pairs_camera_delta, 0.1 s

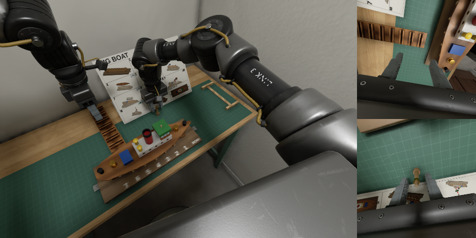R -107 -59 734, 0 61 79, -82 45 -35, 36. L -283 -29 507, 0 62 79, 57 65 -51, 57. Base. Camera 599, 0 -61 -79

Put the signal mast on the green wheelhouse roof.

R: position x=+0 y=+15 z=+19 rotation rx=+0.1 ry=+0.0 rz=+0.0 | L: position x=+0 y=+0 z=+0 | base forward=+0 left=+0 turn_left=+0.0
